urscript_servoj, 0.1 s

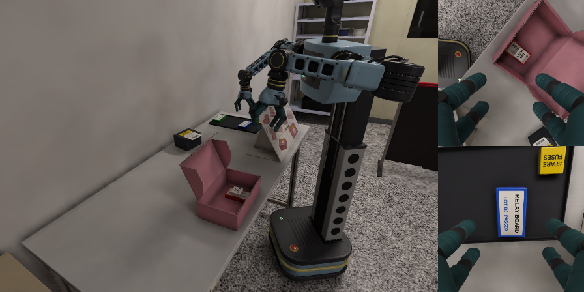R joints 81 94 -108 118 -103 66 65, 337 -411 939, 0 0 -100, -79 62 0, 76, tips 18 -46 131, 19 46 131, -19 46 131, -19 -46 131. L joints 135 82 -123 131 -87 87 54, 395 297 1146, 21 0 -98, 97 11 21, 52, tips 19 34 131, 19 -34 131, -19 -34 131, -19 34 131. Torso joints 809. Base. Camera 611 1073 1501, -6 -88 -48, -99 9 -5
servoj([1.4148, 1.6398, -1.8801, 2.0661, -1.7986, 1.1577, 1.1406]) # right
rq_move(82) # right
set_thumb([0.018, -0.046, 0.131]) # right
set_index([0.019, 0.046, 0.131]) # right
set_middle([-0.019, 0.046, 0.131]) # right
set_ring([-0.019, -0.046, 0.131]) # right
servoj([2.3558, 1.4294, -2.1497, 2.2931, -1.5214, 1.5141, 0.9485]) # left
rq_move(135) # left
set_thumb([0.019, 0.034, 0.131]) # left
set_index([0.019, -0.034, 0.131]) # left
set_middle([-0.019, -0.034, 0.131]) # left
set_ring([-0.019, 0.034, 0.131]) # left
set_torso([0.809])
set_base([0.000, 0.000, 0.0000])

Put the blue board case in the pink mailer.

servoj([1.3859, 1.6073, -1.9069, 2.0354, -1.8195, 1.1043, 1.1543]) # right
rq_move(81) # right
set_middle([-0.019, 0.045, 0.131]) # right
set_ring([-0.019, -0.045, 0.131]) # right
servoj([2.3556, 1.4283, -2.1497, 2.2922, -1.5210, 1.5136, 0.9486]) # left
set_thumb([0.019, 0.035, 0.131]) # left
set_index([0.019, -0.035, 0.131]) # left
set_ring([-0.019, 0.035, 0.131]) # left
set_base([0.000, 0.000, 0.0001])
